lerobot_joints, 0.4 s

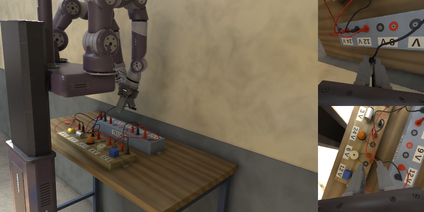R joints -4 0 70 108 60 24 4, 220 -100 1026, -20 33 -92, 86 51 0, 27. L joints -14 28 53 89 92 28 -93, 379 4 996, 5 -49 -87, 32 83 -45, 12. Torso joints 898. Base. Camera -512 -1049 1348, 70 67 -25, 70 -71 5
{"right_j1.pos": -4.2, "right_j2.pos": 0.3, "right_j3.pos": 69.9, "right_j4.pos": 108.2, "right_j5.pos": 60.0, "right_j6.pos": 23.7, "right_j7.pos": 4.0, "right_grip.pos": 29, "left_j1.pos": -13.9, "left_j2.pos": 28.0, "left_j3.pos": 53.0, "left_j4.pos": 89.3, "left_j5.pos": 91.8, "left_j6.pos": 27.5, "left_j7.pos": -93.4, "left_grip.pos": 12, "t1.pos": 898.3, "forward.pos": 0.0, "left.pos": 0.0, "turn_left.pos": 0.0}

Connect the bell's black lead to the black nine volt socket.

{"right_j1.pos": -4.2, "right_j2.pos": 0.2, "right_j3.pos": 70.0, "right_j4.pos": 108.2, "right_j5.pos": 60.0, "right_j6.pos": 23.7, "right_j7.pos": 3.9, "right_grip.pos": 29, "left_j1.pos": -10.8, "left_j2.pos": 36.4, "left_j3.pos": 41.6, "left_j4.pos": 93.7, "left_j5.pos": 81.8, "left_j6.pos": 30.7, "left_j7.pos": -70.7, "left_grip.pos": 0, "t1.pos": 898.3, "forward.pos": 0.0, "left.pos": -0.1, "turn_left.pos": 0.0}
